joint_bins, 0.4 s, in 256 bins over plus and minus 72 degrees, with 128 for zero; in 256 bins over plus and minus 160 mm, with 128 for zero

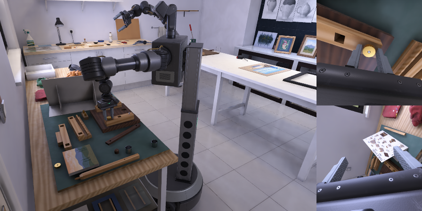R joints 148 61 -114 108 -43 24 -1, 550 -283 591, 60 62 -50, -1 -63 -78, 110. L joints 95 54 -119 131 -68 -14 127, 368 341 93, 1 0 -100, 59 80 0, 35. Torso joints 795. Base. Camera -204 1394 736, 21 -88 -43, -97 -24 1

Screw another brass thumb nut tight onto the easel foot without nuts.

128 128 128 128 128 128 128 255 127 128 130 128 126 128 169 40 128 128 128 128
